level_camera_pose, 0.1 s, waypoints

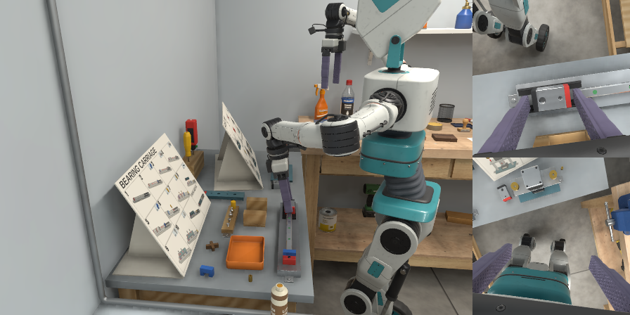R 364 236 1473, 0 100 0, 52 0 85, 128. L 164 573 1113, 20 98 -3, -13 -1 -99, 72. Base. Camera 623, -1 34 94, 100 2 0
R591559618500600500552500585128 L541643528520598497487499401072 B500500500

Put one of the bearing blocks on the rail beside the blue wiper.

L541643528519598497480501402079
